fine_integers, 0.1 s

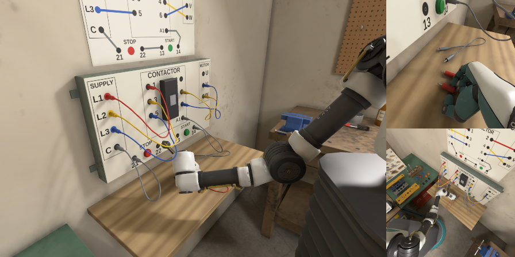R 536 -374 5, 43 -26 -87, -52 -85 0, 11, tips 17 29 106, 18 66 107, 6 44 74, -10 40 66, -21 39 59. Base. Camera 395 349 549, 11 -91 -41, -99 -11 -2
53609,-37401,462,28002,-7889,7474,1082,1716,2874,10603,1765,6555,10735,605,4358,7435,-981,4020,6613,-2136,3909,5939,0,0,0

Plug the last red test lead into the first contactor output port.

53974,-36572,-55,28013,-7899,7462,1096,1730,2888,10678,1750,6491,10800,599,4364,7450,-983,4023,6621,-2117,3910,5946,5,-6,-1
